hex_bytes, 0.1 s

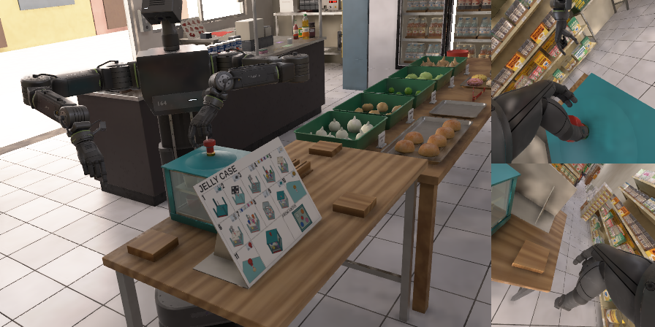R -473 535 1298, 0 100 0, 56 0 -83, 46, tips 12 -1 104, 13 79 106, 5 36 62, -8 33 55, -18 33 50. L -180 499 1468, 0 100 0, 70 -1 71, 45, tips 13 -10 104, 20 -68 105, 6 -68 105, -8 -34 55, -18 -33 50. Base. Camera 763, -3 37 93, 100 8 0

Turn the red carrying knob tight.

8037FA7FC8008008006D680080080080080080080080080080080080080080080074C7F87FE8047FB7B76F6800800800800800800800800800800800800800800800800800800
